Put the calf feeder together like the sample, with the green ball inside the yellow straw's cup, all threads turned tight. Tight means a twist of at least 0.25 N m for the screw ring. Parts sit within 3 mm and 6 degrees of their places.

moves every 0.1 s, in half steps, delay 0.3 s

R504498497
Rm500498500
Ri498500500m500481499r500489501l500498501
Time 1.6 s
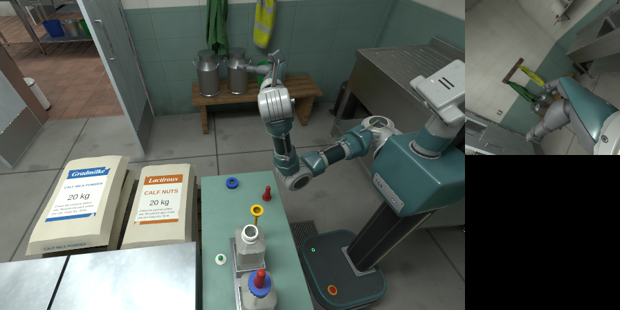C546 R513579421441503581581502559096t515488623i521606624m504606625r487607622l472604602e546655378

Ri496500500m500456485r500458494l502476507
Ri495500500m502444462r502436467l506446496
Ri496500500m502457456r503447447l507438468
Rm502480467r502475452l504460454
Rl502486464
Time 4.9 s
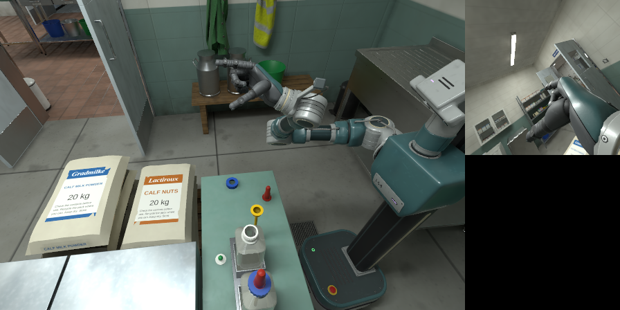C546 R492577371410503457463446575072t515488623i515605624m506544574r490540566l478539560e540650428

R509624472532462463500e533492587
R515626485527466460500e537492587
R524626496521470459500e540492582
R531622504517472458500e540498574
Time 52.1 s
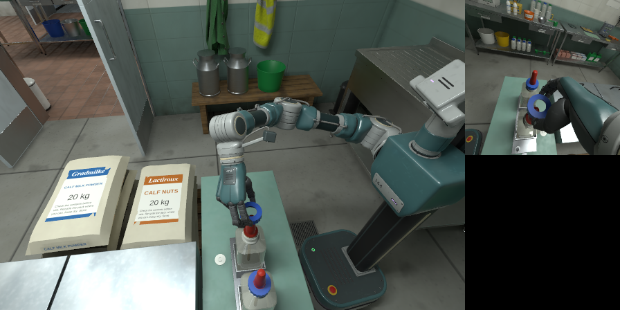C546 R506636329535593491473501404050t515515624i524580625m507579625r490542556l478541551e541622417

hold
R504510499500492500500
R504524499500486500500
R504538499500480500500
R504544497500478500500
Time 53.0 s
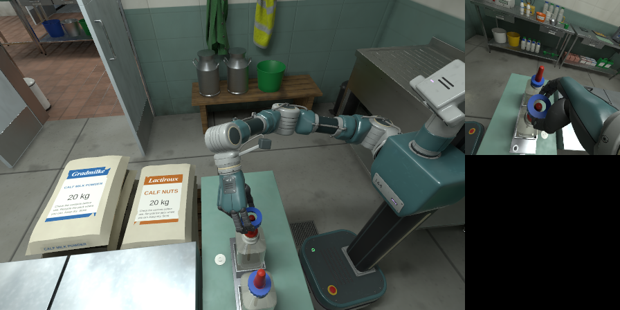C546 R506644329536593496487500401050t515515624i524580625m507579625r490542556l478541551e540626415

R504544497500480502500e500518480
R504536497500490500500e500516490
R504526499500496500500
R502520500
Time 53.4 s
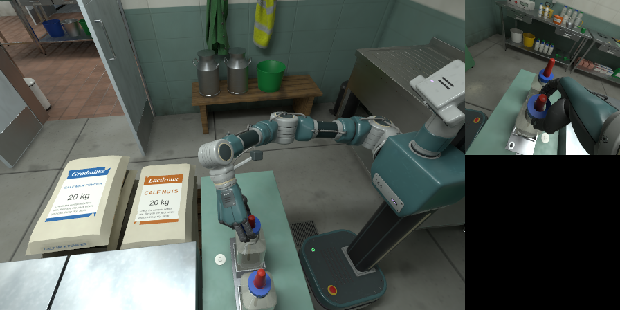C546 R506656329535594502506500400050t515515624i524580625m507579625r490542556l478541551e539632409

R504512499500504500500t500517497i500490499r500501500
R502504500500510500500
R502502502500522500500
R502502502500536500500
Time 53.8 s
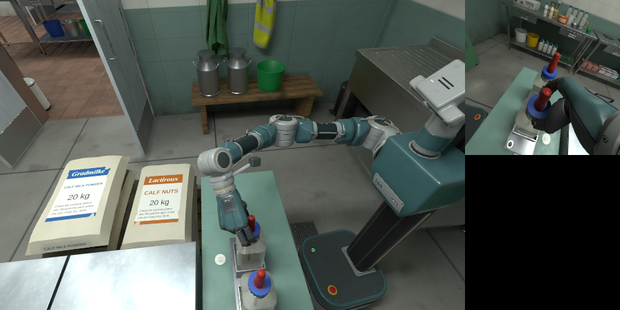C546 R506660329536593503508500400050t515515624i524580625m507579625r490542556l478541551e539634409

R503502504500556500500
R505502505500572502500e508490588
R505502507500584502500
R507502505500590500500
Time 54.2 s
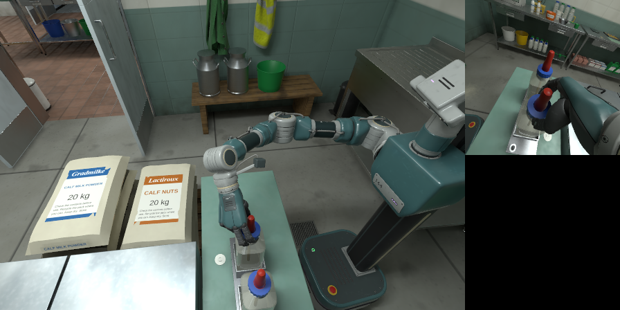C546 R506660329536593496490500400050t514515624i525580625m507579625r490543556l478541551e538636415

R509502502500590500500
R509502502500590500500t502518498e519444537
R511502502500590500500e513454516
R510502500500592500500e502474489
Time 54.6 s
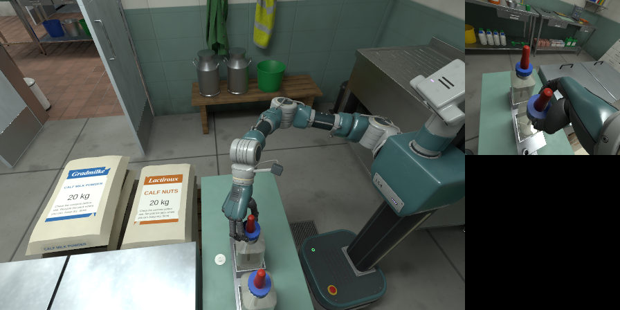C546 R506660330528594478438500422050t514515624i525580625m507579625r490543556l478541551e541632432

R510502498500596500500e495476464
R509502496500600502500e492466438
R511502494500604502500e494458414
R511502492500604502500e496458395
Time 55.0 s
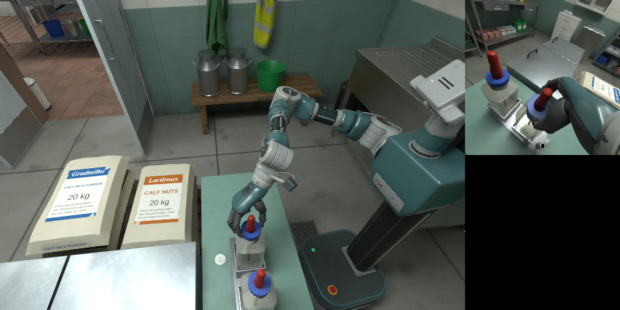C546 R507660330507594465402501481050t514514624i525580625m507579625r490543556l478541551e543622434

R509502492500606500500t503518497i498490499m499492499e502462382
R508502490500606500500e507476375
R508502488502604500500e517478373
R506502489502594500500e528468381
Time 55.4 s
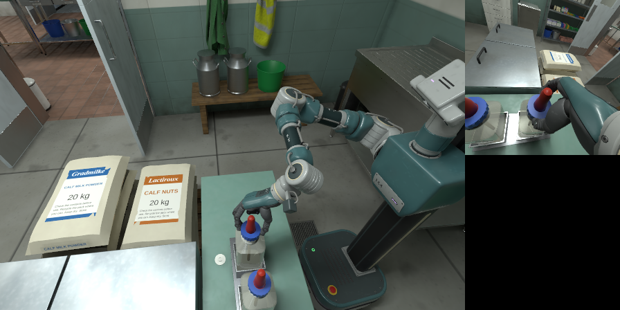C546 R508660330483593469413500550050t514514624i524579625m507579625r490543556l478541551e543614415

R504502491502584500500e535466396
R504500491500566500500e528488420
R503500493500548500500e512514443
R501502494500532500500
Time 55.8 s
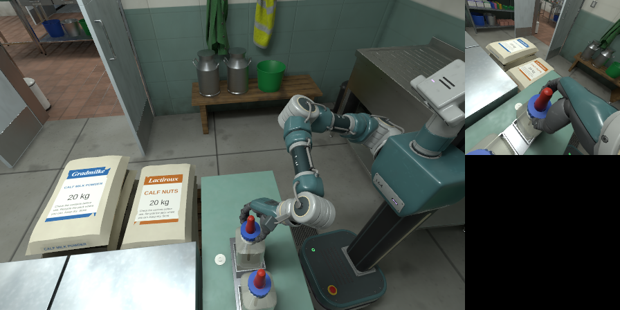C546 R508660329467594487462500592050t514515624i524580625m506580625r490543556l478541551e547608392

R503502495500520500500t504517498
hold
hold
Rt503516498i499490499
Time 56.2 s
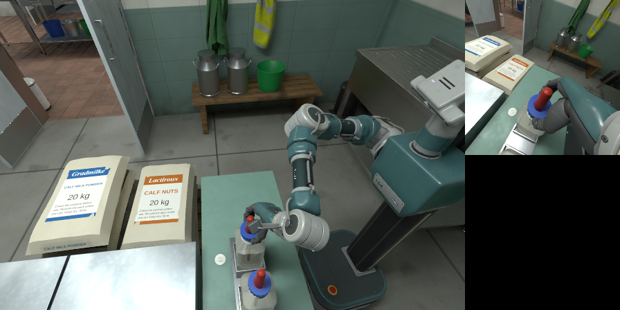C546 R508660328465593496486499599050t514515624i524580626m506580625r490543556l478541551e549610384

R502500498500498500500t501508499i499495499m500496499
R502498498500494500500t499500500i500501500m500501500
R502498500498490500500t500499500
R502498500498486500500t500498500i500501500m500502500
R502500502500476500500t500498500i500502500m500502500
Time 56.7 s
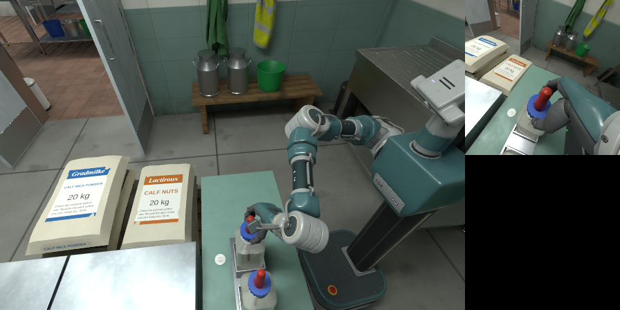C546 R508660329464593496487499599050t515515624i524580625m506580625r490543556l478541551e549610383

R503500504500462500500t500497500i500503500m500504500e501472536
R503500506500444500500t500495500i500505500m500506500r500499504l501498502e503460558
R501498508498430502500l501498505
R500500508498414502500i500502500m500502500r500497504l500499504
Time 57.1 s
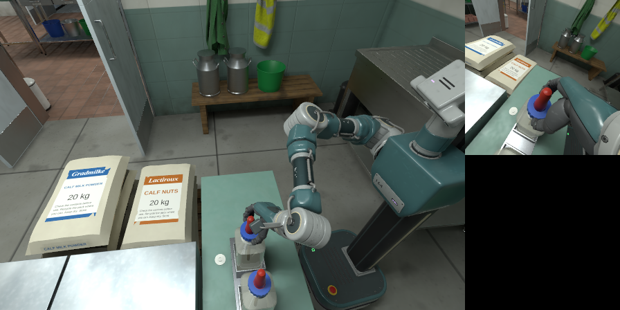C546 R508660328465593491474499596056t515512624i524583625m506582625r490543556l478541551e549607389

R498502509498404500500i500499500r500499505l500499503
R495502507498400500500i500499500m500499500r500499505l500500502
R495502505496398501500
R494502503496398501500l501500502e496542617
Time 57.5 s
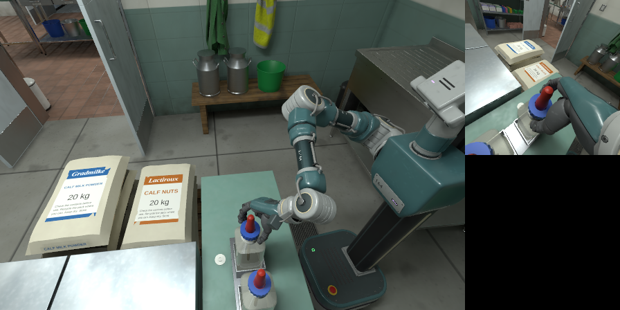C546 R508660329472593477435500576065t515508624i524587625m506587625r490541560l479539555e548603402

R494502503496400501500r500500502
R494500499496406501500l500500502
R491500498496414501500r500500501l500500502
R491500496498418498500
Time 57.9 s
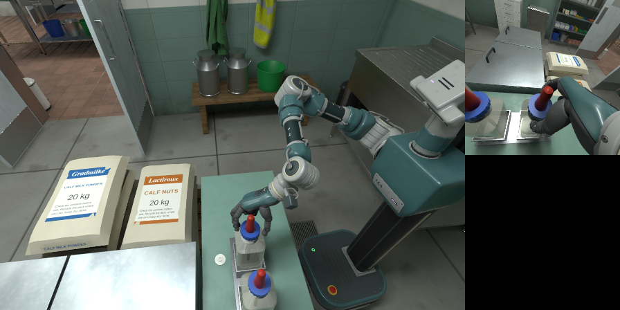C546 R507661330497592462400500507064t515507624i524586625m506587625r490540565l479539557e546611431

R493500495498420498500
R495498495500420500500e479576484
R497498493500416502500e471600455
R499500492500408500500e472588428
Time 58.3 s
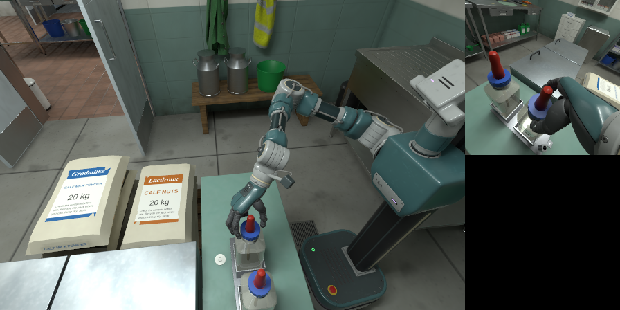C546 R507661330518592465410500456064t515507624i524586625m506587625r490540566l478539559e545619438

R499502492500408500500
R500500492498414500500
R502498491498430502500
R503500495500446502500
